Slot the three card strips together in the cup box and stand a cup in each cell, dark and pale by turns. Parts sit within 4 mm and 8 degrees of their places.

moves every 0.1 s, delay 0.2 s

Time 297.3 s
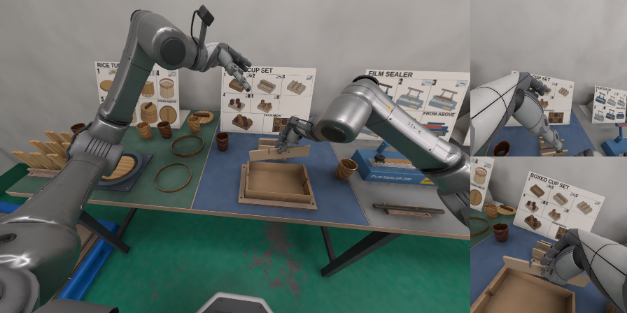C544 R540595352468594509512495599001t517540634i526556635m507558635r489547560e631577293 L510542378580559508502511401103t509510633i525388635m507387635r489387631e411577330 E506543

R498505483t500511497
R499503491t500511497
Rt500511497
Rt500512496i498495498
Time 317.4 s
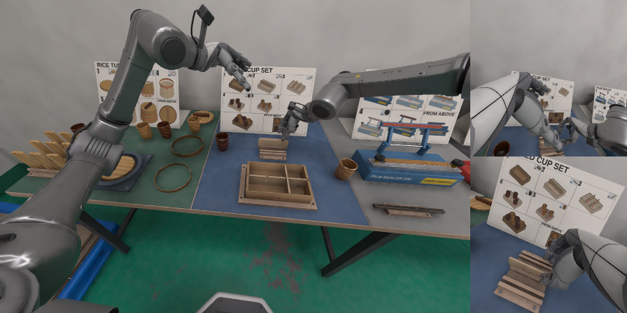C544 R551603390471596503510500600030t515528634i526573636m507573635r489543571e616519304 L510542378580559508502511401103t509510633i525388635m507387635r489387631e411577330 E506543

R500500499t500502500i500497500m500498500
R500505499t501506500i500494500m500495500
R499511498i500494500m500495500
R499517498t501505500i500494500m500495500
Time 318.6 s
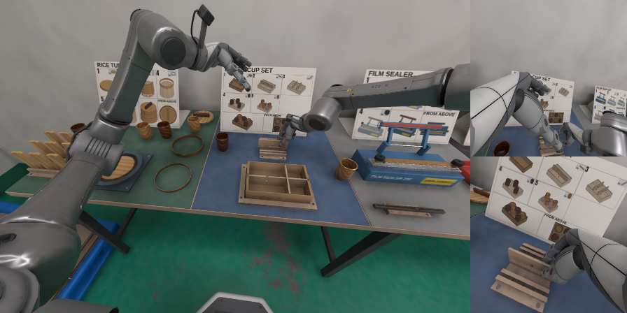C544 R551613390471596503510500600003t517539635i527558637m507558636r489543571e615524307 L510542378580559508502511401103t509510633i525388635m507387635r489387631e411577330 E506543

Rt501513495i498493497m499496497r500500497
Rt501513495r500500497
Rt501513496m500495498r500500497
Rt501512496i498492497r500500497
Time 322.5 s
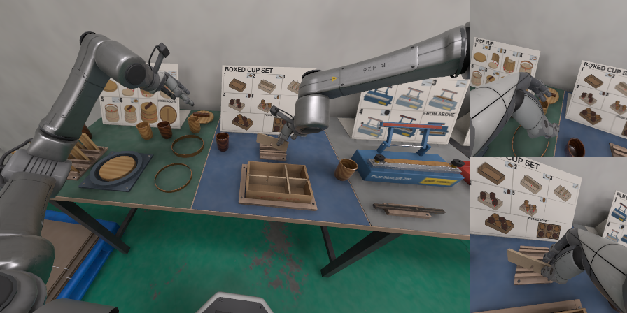C544 R544600373475595520556498583001t517541634i526557636m507558635r489546560e606506306 L455569395556577530549498413069t512491634i525404635m507406635r489457571e382578312 E506543

R490499474501520500500t498512496 L454520513495487506500m500499500e490498491
R490499474500520500500t498512496 L455521512495487506500e492498493
R491499475500520500500t498512496 L455521513496487506500e493497494
R491498475500520500500t498512496 L455521513495487506500e495499495
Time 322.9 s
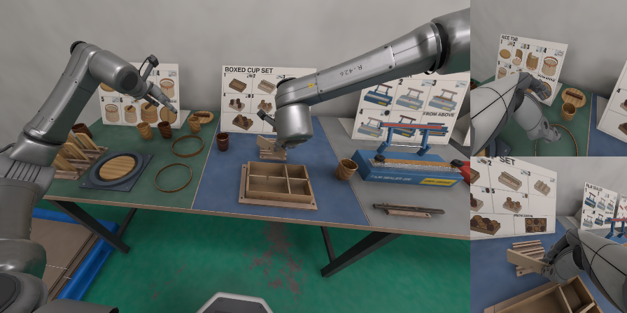C544 R540600362481594528577497563001t517541634i526557636m507558635r489546560e596504310 L434579401544584533565496424075t511495634i526403635m507403635r489456572e377577307 E506543

R490499475500520500500t498512496 L454521513495486506500
R490499474501519500500t498512496 L455521513496486506500
R490499475501519500500t498512496 L456521514496487506500
R490499475500520500500t498512496 L459519512496488506500
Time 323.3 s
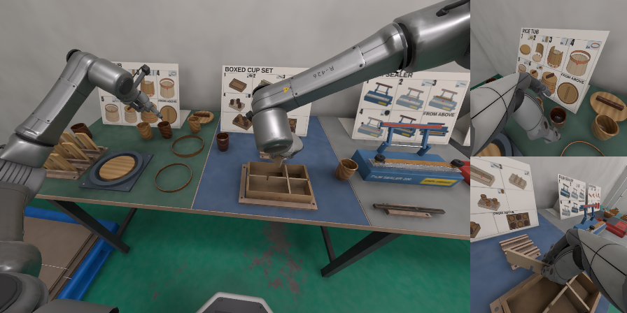C544 R537599352490594534592496539001t517541634i526557636m507558635r489546560e585503314 L414589407530589534579497438075t511495634i526403635m507403635r489456572e375576305 E506543

R491499475500520500500t498512496 L464516511497490505500e504501504
R491499475501520500500t498512496 L473512508498492504500e505502505
R490499475500520500500t497512496 L483508505498494503500e505501505
R491499477500518500500t497512496 L492503502
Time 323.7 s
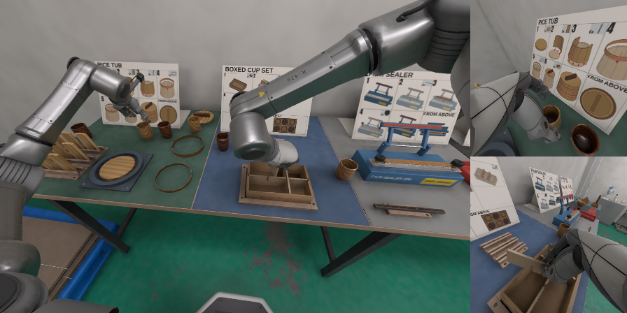C544 R533599342500593537599496511001t517541634i526557636m507558635r489546560e575505317 L398597412520592533587499450075t511495634i526403635m507403635r489456572e375575305 E506543

R492499480500515500500t497512496 L498500500500499501500
R494499484500512501500t497512496
R497500489500508501500t497512496
R499500494500504500500t497512496
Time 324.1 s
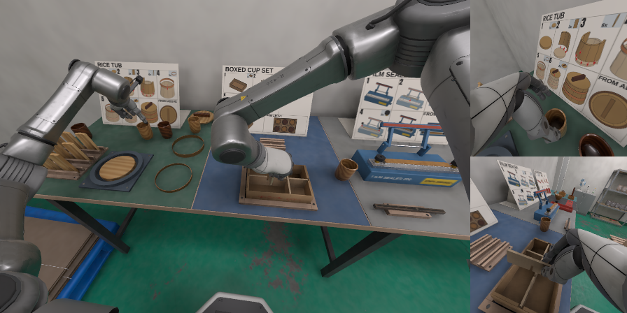C544 R530598334508593537599496488001t517541634i526557636m507558635r489546560e568507319 L395598413517593532588500453075t511495634i526403635m507403635r489456572e376575306 E506543

R500500497500502500500t497512496
Rt497512496
Rt497512496i499493497
R501499499t497512496
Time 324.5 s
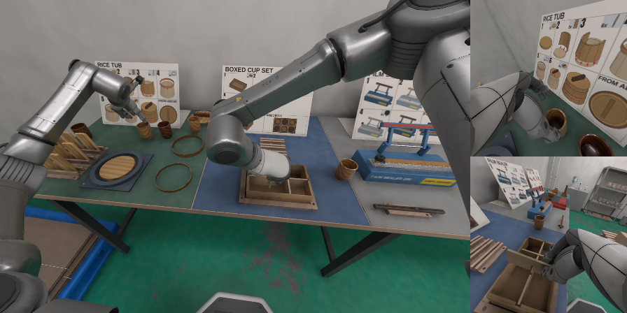C544 R530598333509593537599497484001t517541634i526557636m507558635r489546560e567508319 L395598413517593532588500453075t511495634i526403635m507403635r489456572e376575306 E506543

Rt497512496
Rt497512496m499496498
Rt497512496i498494498
Rt497512496
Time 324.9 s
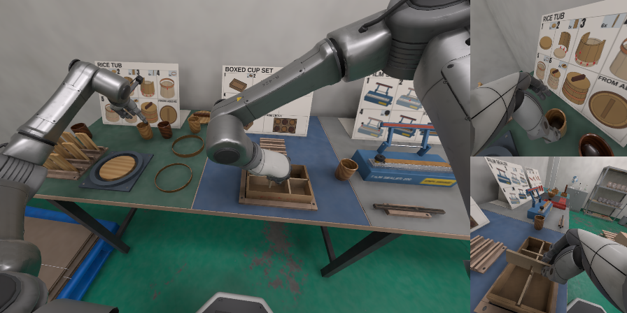C544 R530598333509593536599497484001t517541634i527556636m507558635r489546560e568508319 L395598413517593532588500453075t511495634i526403635m507403635r489456572e376575306 E506543

Rt497512496
Rt497511496i498493497
Rt497511496 L502497498
R502500499t497511496
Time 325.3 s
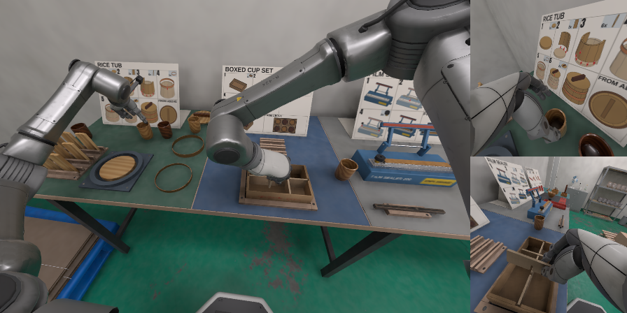C544 R530598333509593536599497484001t517541634i527557636m507558635r489546560e568508319 L395598413517593532588500453075t511495634i526403635m507403635r489456572e376575306 E506543

Rt497512496 L502497498
R501499499t497512496
Rt497512496
Rt497512496 L501499499i500501500m500501500
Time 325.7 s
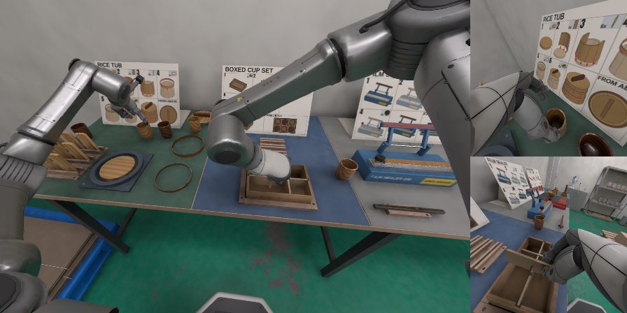C544 R530598333509593536599497484001t517541634i527557635m507558635r489546560e568508319 L396597412517593532588500453075t511495634i526403635m507403635r489456572e376575306 E506543

R501503499t497512496 L502503499t501497500i500505500m500505500
R502508500499501501500t497512496 L503509499
R501509500t497512496 L503516499t501497500i500505500m500505500
R501507500t497512496 L503521498t501497500i500505500m500505500
R501506499t497512496 L502518498t501497500i500505500m500505500
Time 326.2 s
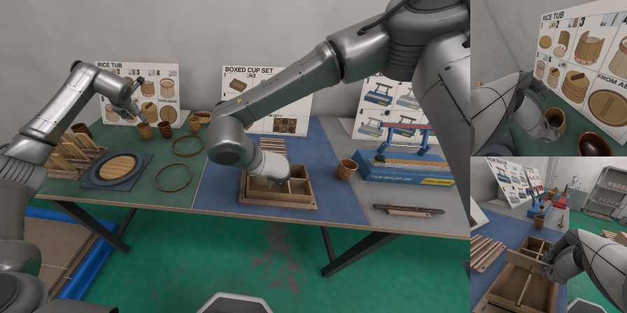C544 R530601333509593535599497483001t517541634i527557635m507558635r489546560e568510320 L396600412517593532588500453068t512492634i526408635m507408635r489456572e376577306 E506543

R501505498t497512496 L501510499t501496500i500505500m500505500
R501503497499500500500t497512496 L501504499t501496500i500505500m500505500
R501501497497500500500t496512496 L501501499t501496500i500505500m500505500
R501501499495500501500t496512496 Lt501496500i500505500m500505500
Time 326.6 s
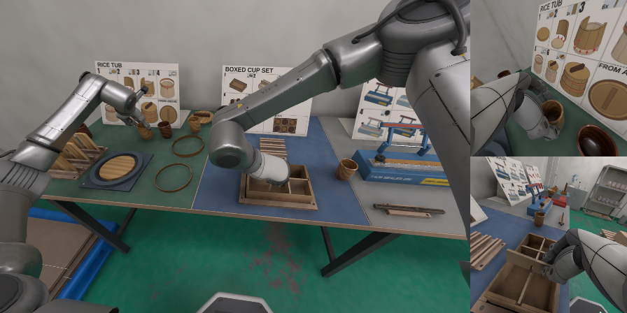C544 R530603333509593535599497483001t517541634i527557635m507558635r489546560e567512320 L397607412517593532588500453058t512489634i526414635m506414635r489456572e376579305 E506543

R501501502494500501500t496512496 Lt501496500i500505500m500505500
R501504502495500501500t496512496 Lt500500499i500505500m500505500
R501506500t496512496 Lt500497500i500501500m500501500
R501508499t496512496 Lt501491499i500502499m500501499r500500498
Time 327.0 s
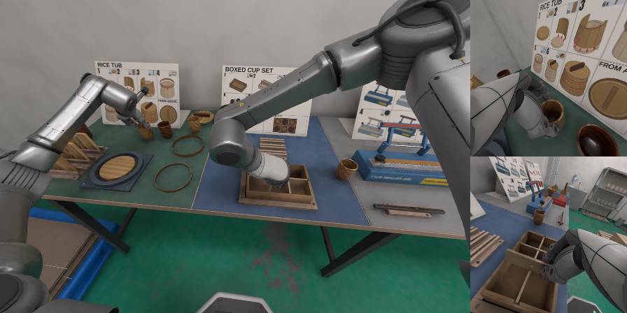C544 R530604333508596528599497483001t517541634i527557635m507558635r489546560e569513321 L397608412517593532588500453050t513486634i526419636m506419635r489456572e376579305 E506543

R500510499t496512496 Lt501485499i499503499m500503499r500500497
R500513500t496512496e494508503 Lt501486499i499506499m500505499r500500497
R501516500t496512496 Lt501486498i499508499m500508498r500500497
R501515499t496512496 Lt501487499i499509499r500500497
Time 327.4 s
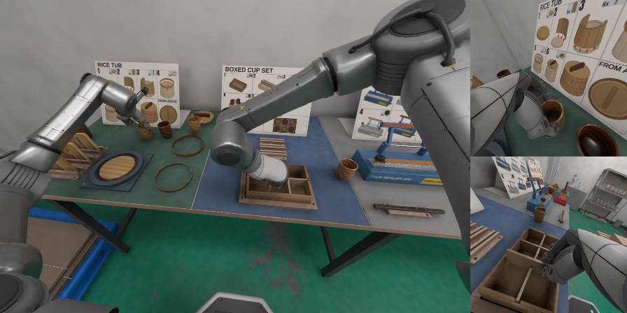C544 R530609334508596527599497483001t517541634i527557635m507558635r489546560e568516322 L397608412517593532588500453048t513484634i526419635m506419635r489456569e376579305 E506543

R501512498t496512496 Lt501487498r500500497
R501506498t496512496 Lt501487498i499508499r500500497
Rt496512496 Lt501486499m500506499r500499497
R501500499t496512496 Lt501486499r500499497
